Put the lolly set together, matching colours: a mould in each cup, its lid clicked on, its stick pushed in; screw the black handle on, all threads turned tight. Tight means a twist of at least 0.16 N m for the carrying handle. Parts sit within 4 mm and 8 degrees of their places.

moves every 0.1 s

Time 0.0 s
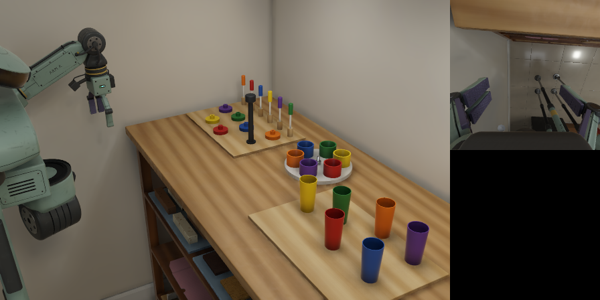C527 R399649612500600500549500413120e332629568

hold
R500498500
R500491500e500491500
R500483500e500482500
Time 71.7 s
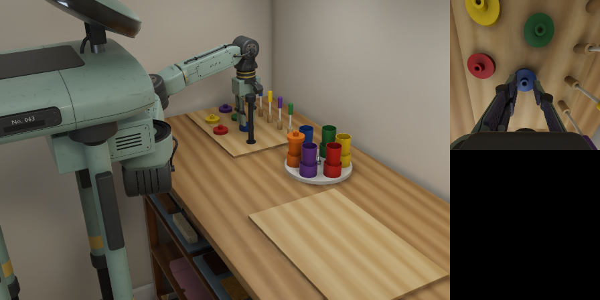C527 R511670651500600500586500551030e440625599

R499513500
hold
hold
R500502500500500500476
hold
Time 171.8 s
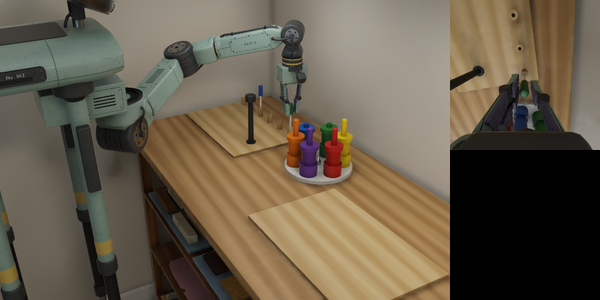C527 R547654634500600500596500527019e460613645

hold
hold
hold
hold
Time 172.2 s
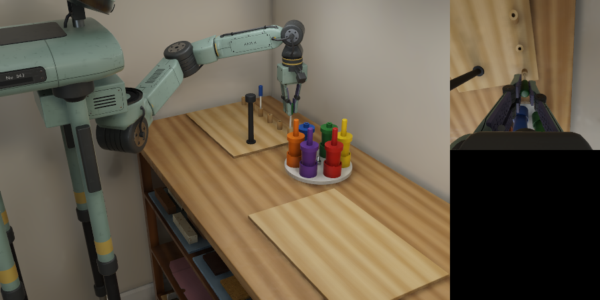C527 R547654634500600500596500527013e460613645

R500484500
R500468499
R503459495
R507459490e513478485
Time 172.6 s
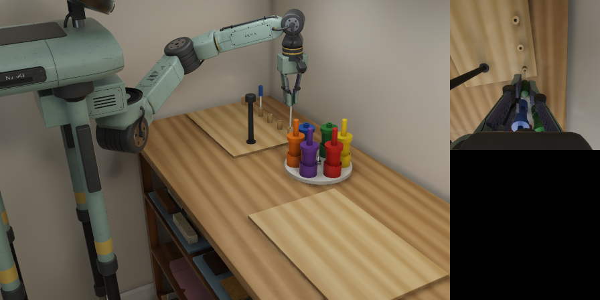C527 R547644633500600500596500528013e462609642

R516462478e521478479
R523467467e528481475
R527475460e533486472
R530478458e534488469
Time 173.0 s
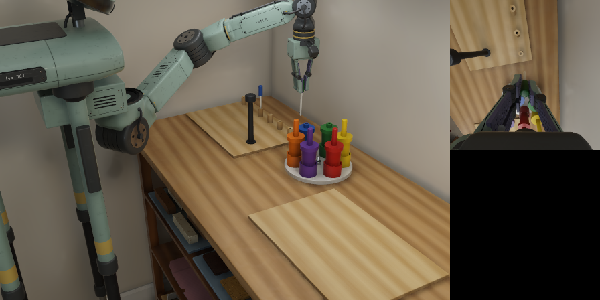C527 R555630621500600500596500527013e472601632

R531481456e535490466
R531482456e534491464
R528485460e530493464
R525488463e527495465
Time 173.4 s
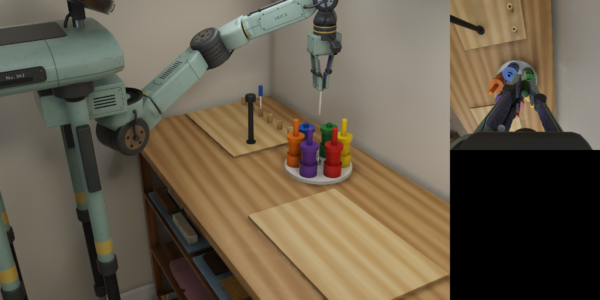C527 R567622603500600500596500527013e486597617

R516498476
R509505488
R503507497
R501505500
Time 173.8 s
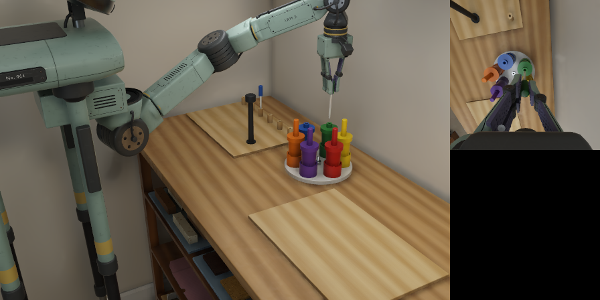C527 R571623596500600500596500527013e490598611

R500503500
hold
hold
hold
R500506500
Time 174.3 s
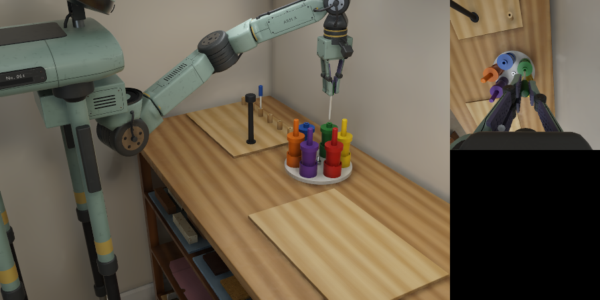C527 R571623596500600500596500527013e490598611

R500511500
R501516501
R501518501
R500525500
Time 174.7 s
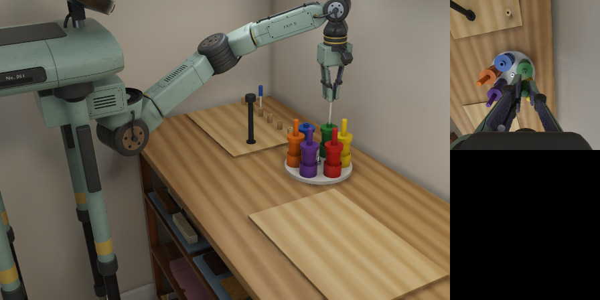C527 R572629596500600500596500527013e490601614

R500532500e495512514
R500535500499501500500
R500531500
R500523500
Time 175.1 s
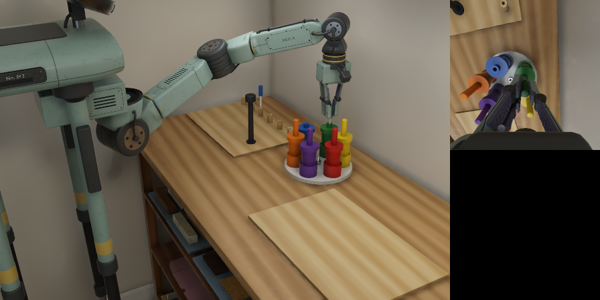C527 R572643596500600500596500527013e488607620

R500515500
R500507500
hold
R500502500
hold
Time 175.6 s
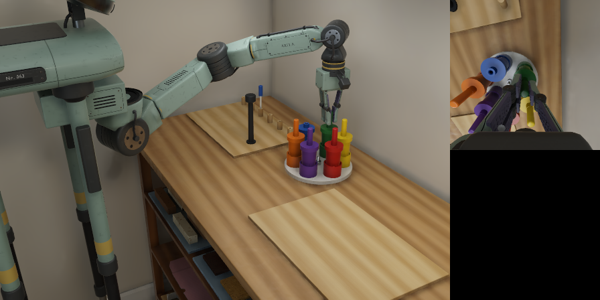C527 R572646596500600500596500527013e488609622

R500501500500500500513
hold
R500501500
hold
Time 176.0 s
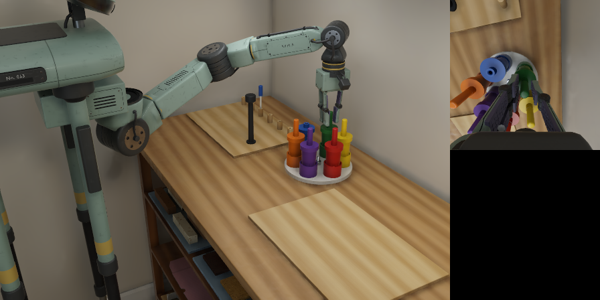C527 R572647596500600500596500527026e488609622

R500497500500500500504
R500484500
R499469500
R497461503e500479488
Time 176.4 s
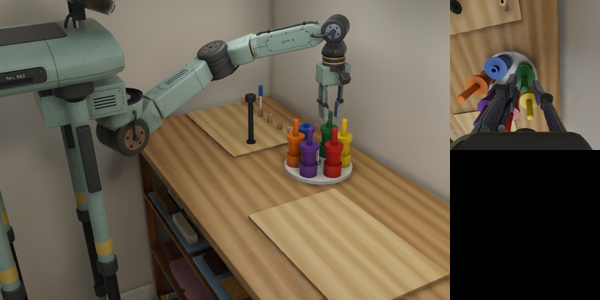C527 R572641596500600499596500527030e488607620

R494462510
R486471524
R478482536
R473492546e472496525
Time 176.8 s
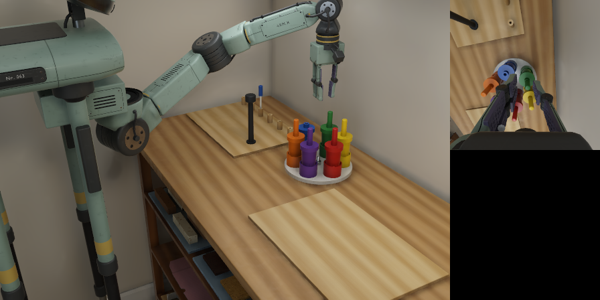C527 R566628605500600500596500527030e484601621

R471498549e469498526
R469502550e468501527
R470504548e470503524
R471504549e471503521
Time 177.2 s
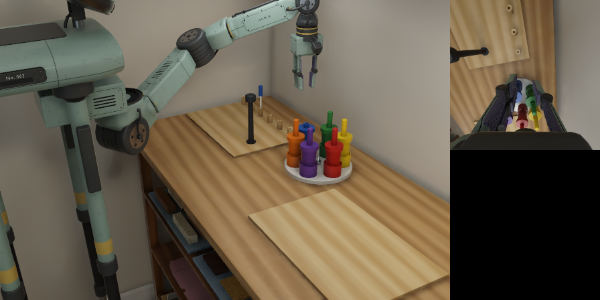C527 R555628626501600499596500527030e471601633

R470503550e472504519
R470502548e474503516
R470503550e474504514
R470504550e476505513
